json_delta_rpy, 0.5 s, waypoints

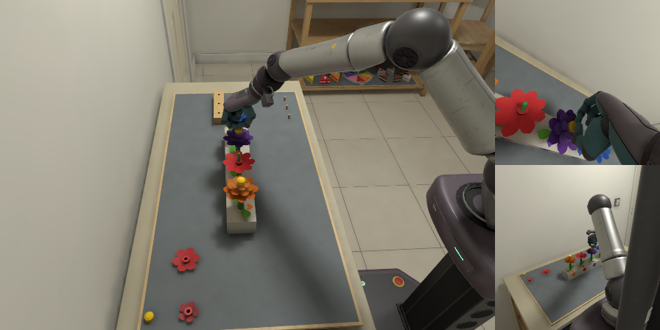R 603 -358 176, 0 0 -100, 99 -17 0, 0, tips 16 39 104, 20 51 105, 7 45 65, -10 42 57, -22 41 52. Base. Camera 630 415 819, -5 -69 -72, -100 6 2

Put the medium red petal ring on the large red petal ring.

{"arm": {"position": {"x": 3.0, "y": 7.9, "z": 32.7}, "rotation": {"roll": 0.1, "pitch": -0.1, "yaw": -0.2}, "grip": 0.28, "thumb": {"thumb_x": 0.5, "thumb_y": -21.3, "thumb_z": 2.7}, "index": {"index_x": -3.7, "index_y": 24.3, "index_z": 2.4}, "middle": {"middle_x": 0.0, "middle_y": -0.9, "middle_z": 8.6}, "ring": {"ring_x": -0.1, "ring_y": -1.6, "ring_z": 8.2}, "little": {"little_x": 0.4, "little_y": -1.9, "little_z": 7.3}}, "base": {"forward": 0.0, "left": -0.1, "turn_left": 0.0}}
